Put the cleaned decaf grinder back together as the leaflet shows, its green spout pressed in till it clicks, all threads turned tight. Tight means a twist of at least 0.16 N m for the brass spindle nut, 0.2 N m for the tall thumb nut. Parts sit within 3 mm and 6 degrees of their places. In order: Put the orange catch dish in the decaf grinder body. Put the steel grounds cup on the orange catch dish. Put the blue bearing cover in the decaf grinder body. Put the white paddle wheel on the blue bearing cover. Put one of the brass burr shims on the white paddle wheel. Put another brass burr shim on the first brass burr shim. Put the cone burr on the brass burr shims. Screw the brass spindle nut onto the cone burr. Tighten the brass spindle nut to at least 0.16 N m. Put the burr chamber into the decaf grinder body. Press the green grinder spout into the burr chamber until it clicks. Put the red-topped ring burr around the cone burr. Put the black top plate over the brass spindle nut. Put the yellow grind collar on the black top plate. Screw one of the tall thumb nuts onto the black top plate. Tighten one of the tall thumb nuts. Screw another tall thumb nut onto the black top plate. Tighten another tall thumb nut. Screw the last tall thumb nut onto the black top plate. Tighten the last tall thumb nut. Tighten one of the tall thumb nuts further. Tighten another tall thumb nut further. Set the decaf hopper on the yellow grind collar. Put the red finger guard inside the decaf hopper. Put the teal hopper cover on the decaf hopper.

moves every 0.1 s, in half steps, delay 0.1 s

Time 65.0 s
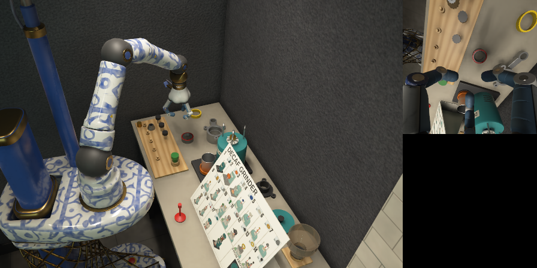C542 R477747555500600500598500522046t500469633i527516633m473515633e436642499

R418552552500490500500e465530539
R418556552500490500500
R419558550502490501500
R422560549502490501500
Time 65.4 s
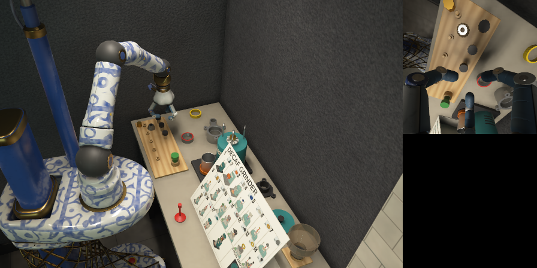C542 R460758566500600499596500529046t500469633i527516633m473515633e429648507

R427562545502492501500
R433564540502492501500
R452556529
R472544517502496501500
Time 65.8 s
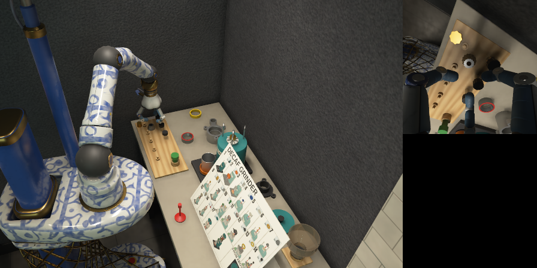C542 R445772575500600499594501535046t500469633i527516633m473515633e424657515

R488524507
R496508502
hold
hold
R504510498
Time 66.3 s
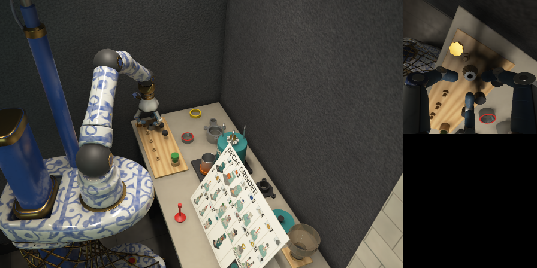C542 R442776576499600500593501536046t500469633i527516633m473515633e422661518

R502522497
R502532497
R501536498
R500536500
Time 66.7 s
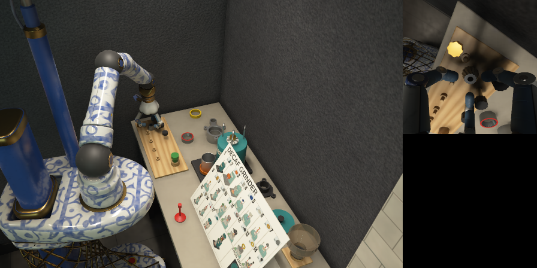C542 R443780576499600500594501535046t500469633i527516633m473515633e423664519

R500532500
R500520500
hold
hold
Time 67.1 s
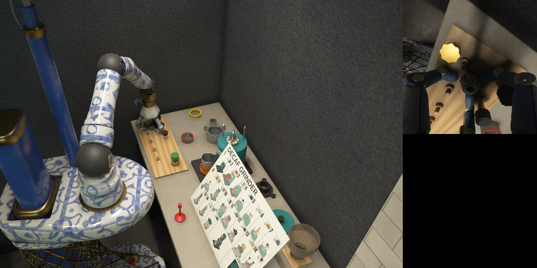C542 R443786576499600500593501535046t500469633i527515632m473515632e424668521

Rt500504500i496498500m504498500
hold
hold
Rt500505500i496498500m504498500
Rt500505500i496498500m504498500
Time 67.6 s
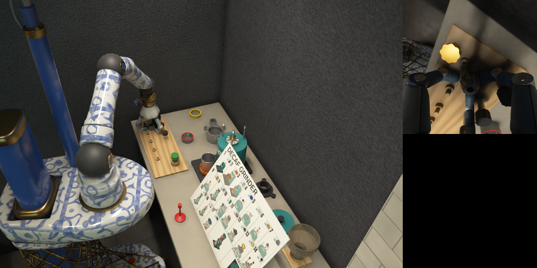C542 R443786576499600500593501536040t500472632i524514632m476514632e424668521

Ri496498500
Rt500503500i496498500m504498500
R501502498t500498500i501500500m504498500
Rt500498500i500499500m500500501
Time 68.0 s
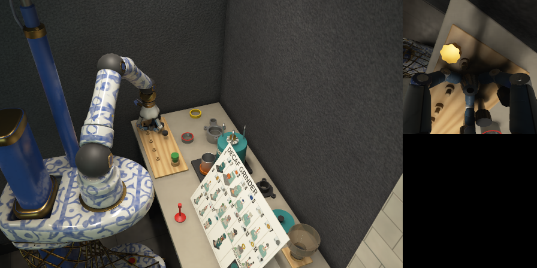C542 R443786576499600500593501536032t500475632i521513632m480512632e424668521

Rt500502499i496497498m503498498
Rt500506498i492495496m507496496
Rt500508497i489494494m510494494
R501490498
R501470498
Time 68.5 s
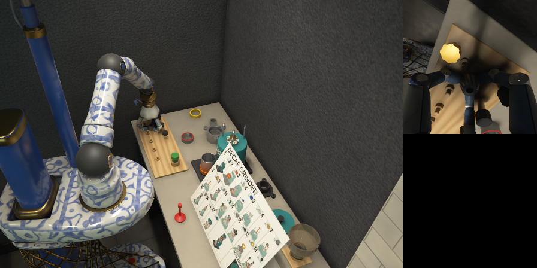C542 R443787576499600500593501535031t500475632i521512632m481511632e424668521

R505440496
R512414493t500507496m510495494
R523398487
R533398479
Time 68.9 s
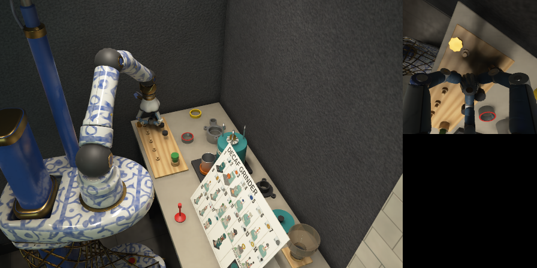C542 R444775575499600500593500536031t500475632i521512632m481511632e424660517

R542402473e504446457
R551408469e509452458
R557414464
R566422457
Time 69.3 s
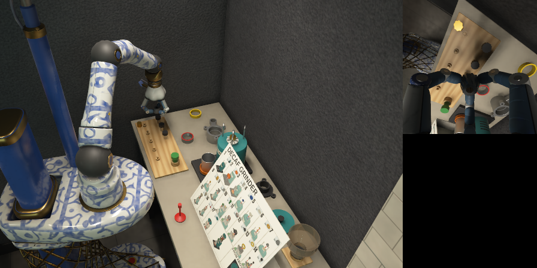C542 R454753569499600501593500536031t500475632i521512632m481511632e425648508

R570428455
R575432456498502499500
R578440451
R581446450
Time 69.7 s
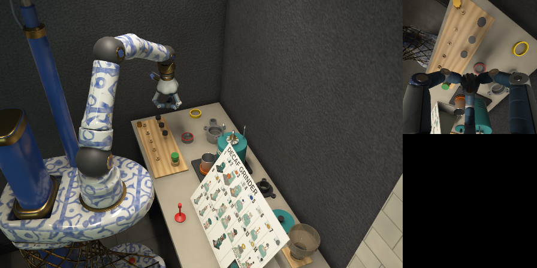C542 R469738560500600501594500535031t500475632i521512632m481511632e430640499

R583452447
R586456446
R586462446
R587466445
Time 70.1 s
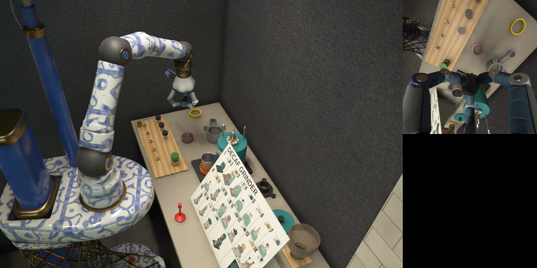C542 R487728549500600501594500535031t500475632i521512632m481511632e437637492

R590472444
R590478444
R591484442498500499500
R591488442
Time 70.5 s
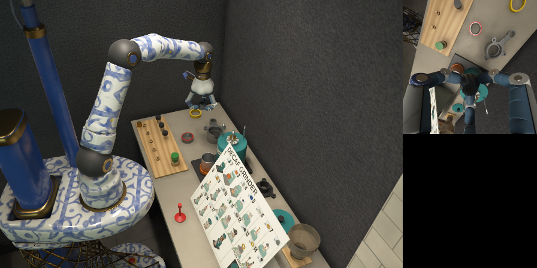C542 R506723537500600501594500535031t500475632i521512632m481511632e445637488

R591496442
R591506442e549526501
R586520446
R575538451
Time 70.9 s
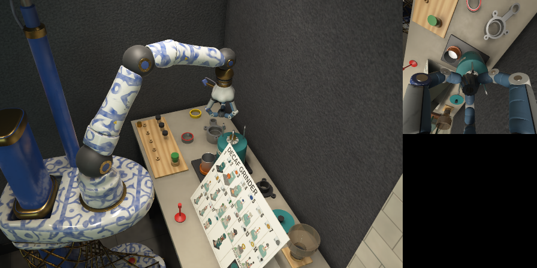C542 R525723525500600500594500535031t500475632i521512632m481511632e455641487

R556548463500500500500
R530550479
R509538494
R500518500
